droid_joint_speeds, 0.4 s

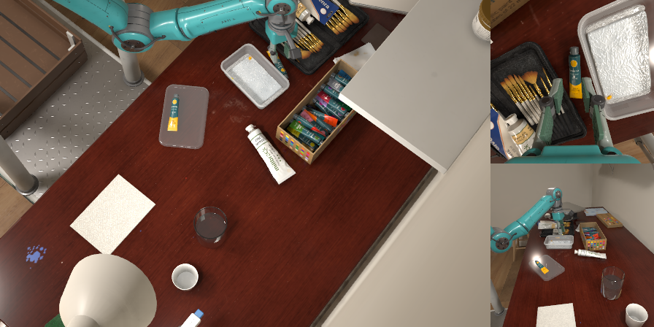R joints -40 29 89 -7 -114 64, 806 386 57, 12 -5 -99, -46 -89 -1, 28. Camera 1281 -430 1692, -20 29 -93, 78 63 3

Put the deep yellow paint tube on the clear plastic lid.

[0.02, 0.05, -0.30, 0.01, 0.01, -0.02, 0.71]
